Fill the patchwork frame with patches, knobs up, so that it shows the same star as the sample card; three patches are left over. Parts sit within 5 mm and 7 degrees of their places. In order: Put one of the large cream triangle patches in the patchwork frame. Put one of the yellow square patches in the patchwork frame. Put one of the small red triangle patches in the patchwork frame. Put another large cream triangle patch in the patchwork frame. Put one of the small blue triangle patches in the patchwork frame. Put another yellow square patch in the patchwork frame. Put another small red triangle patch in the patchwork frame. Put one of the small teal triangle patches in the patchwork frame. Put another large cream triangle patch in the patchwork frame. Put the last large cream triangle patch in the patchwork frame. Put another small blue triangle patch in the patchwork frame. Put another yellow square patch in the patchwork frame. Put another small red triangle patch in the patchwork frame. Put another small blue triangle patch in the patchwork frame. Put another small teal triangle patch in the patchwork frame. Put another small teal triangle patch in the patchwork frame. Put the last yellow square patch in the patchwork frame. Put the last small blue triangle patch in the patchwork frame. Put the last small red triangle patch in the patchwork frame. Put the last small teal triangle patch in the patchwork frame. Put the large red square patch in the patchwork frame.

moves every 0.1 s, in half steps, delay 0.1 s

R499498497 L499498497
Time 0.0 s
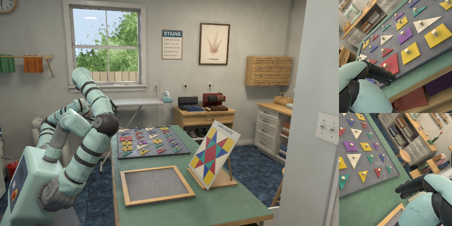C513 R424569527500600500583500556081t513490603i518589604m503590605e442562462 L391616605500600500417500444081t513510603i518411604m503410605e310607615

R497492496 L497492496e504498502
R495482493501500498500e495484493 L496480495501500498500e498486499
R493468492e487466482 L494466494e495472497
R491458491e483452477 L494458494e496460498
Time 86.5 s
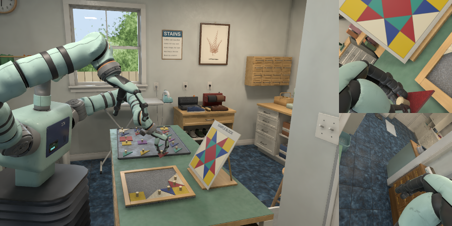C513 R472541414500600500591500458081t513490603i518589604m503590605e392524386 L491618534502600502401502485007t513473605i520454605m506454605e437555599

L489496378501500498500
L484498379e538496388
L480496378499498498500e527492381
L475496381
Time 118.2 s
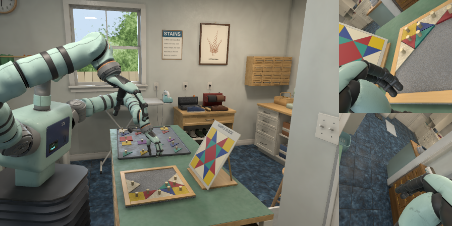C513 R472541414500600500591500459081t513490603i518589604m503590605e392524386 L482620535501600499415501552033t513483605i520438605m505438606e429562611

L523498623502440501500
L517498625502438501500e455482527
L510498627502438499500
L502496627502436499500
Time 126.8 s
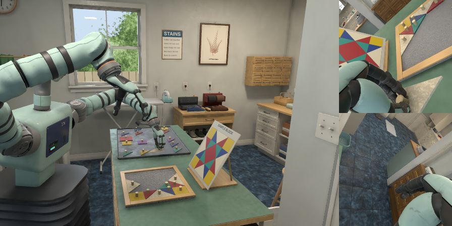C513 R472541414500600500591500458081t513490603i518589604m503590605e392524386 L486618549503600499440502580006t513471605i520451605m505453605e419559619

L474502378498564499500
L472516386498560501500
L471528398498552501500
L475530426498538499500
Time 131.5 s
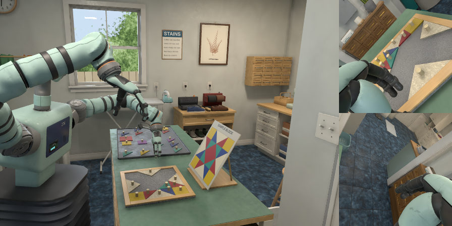C513 R472541414500600500591500459081t513490603i518589604m503590605e392524386 L485620537500600496466503594033t513484605i520438605m506438606e429565612

L518496621502434499500e437472540
L508498619502432501500e441474533
L502498617502432501500
L495496615502434501500
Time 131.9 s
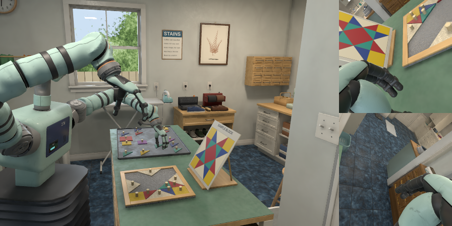C513 R472541414500600500591500459081t513490603i518589604m503590605e392524386 L489620564501600497424503565033t513484605i520438605m506438606e414558622

L487498611502434501500
L480498609502432501500
L475496605502432501500
L467496603504432501500
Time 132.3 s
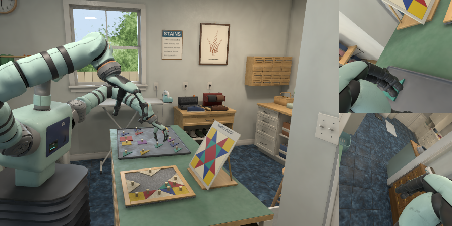C513 R472541414500600500591500459081t513490603i518589604m503590605e392524386 L487620589502600497402502518033t513484605i520438605m506438606e401554627

L460498599504432501500
L452498597502432501500
L445498592501432502500
L437498590501432502500
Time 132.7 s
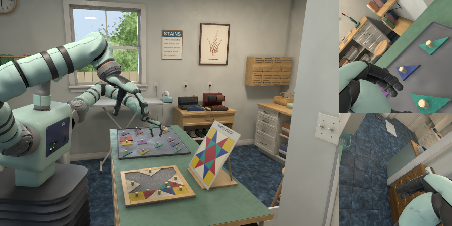C513 R472541414500600500591500459081t513490603i518589604m503590605e392524386 L479620612502600499406502467033t513484605i520438605m506438606e389551629

L429498588501432502500
L422498584501432502500
L417498580501432502500
L407498578501432502500e459492497
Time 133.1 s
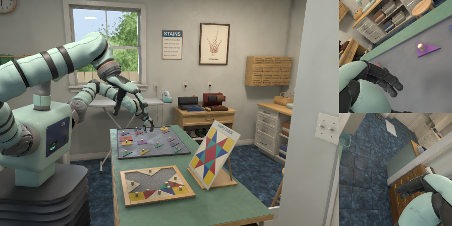C513 R472541414500600500591500459081t513490603i518589604m503590605e392524386 L464620632502600499435501424033t513484605i520438605m506438606e379548630

L400498574501434504500e457494496
L397496571501434504500
L392498565501436502500
L392500559501440502500
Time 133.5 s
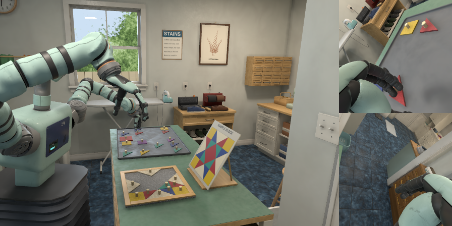C513 R472541414500600500591500459081t513490603i518589604m503590605e392524386 L442620649501600500481500402033t513484605i520438605m506438606e369546628

L398500552499444504500
L421500538499458504500e476494491
L448500523499474502500e485500496
L474500509499488502500
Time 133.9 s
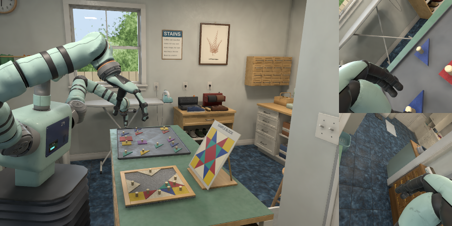C513 R472541414500600500591500459081t513490603i518589604m503590605e392524386 L421621660501600500521500402033t513484605i520438605m506438606e360542625

hold
hold
hold
hold
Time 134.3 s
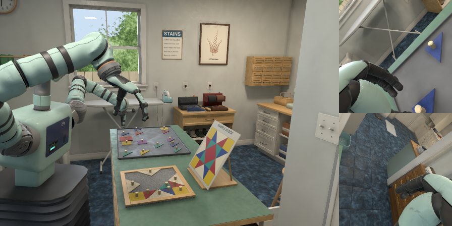C513 R472541414500600500591500459081t513490603i518589604m503590605e392524386 L418621662500600500527500404033t513484605i520438605m506438606e359542625

hold
L497496497
hold
L499496498
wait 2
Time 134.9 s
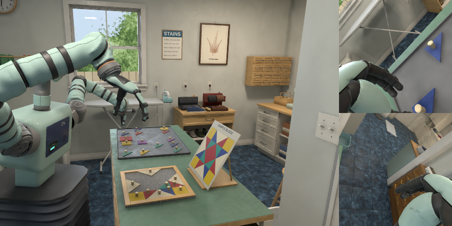C513 R472541414500600500591500459081t513490603i518589604m503590605e392524386 L418621661500600500527500404033t513484605i520438605m506438606e359542625

L498520499t500496500i500503500m500504500
L496542499t500494500i500505500m500506500
L498544499i500505500
L499536498t500495500i500505500m500506500
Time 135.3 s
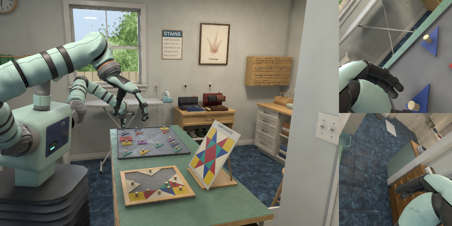C513 R472541414500600500591500459081t513490603i518589604m503590605e392524386 L418627661500600500527500404026t513480605i520441605m506442606e362543626

L499526498t500496500i500505500m500506500
L497516497t500496500i500505500m500506500
L496506499t500496500i500506500m500506500
Lt500495500i500506500m500505500
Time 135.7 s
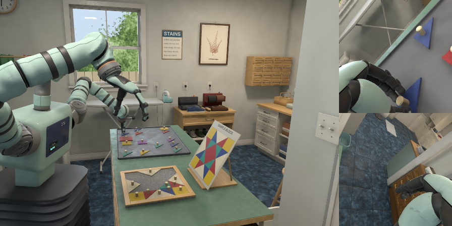C513 R473541414500600500591500459081t513490603i518589604m503590605e392524386 L418633661500600500527500404015t513475605i520447606m506449606e366544627

Lt500495500i500506500
Lt500495500
Lt500499499i500502499m500502499
L499494498
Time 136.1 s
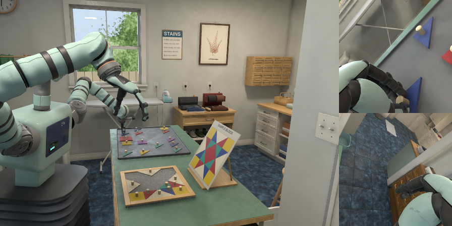C513 R472541414500600500591500459081t513490603i518589604m503590605e392524386 L418633661500600500527500404007t513471605i520452606m506452606e366544627

L499480498
L498462499t500499500
L496448499502498501500e473494492
L497442497
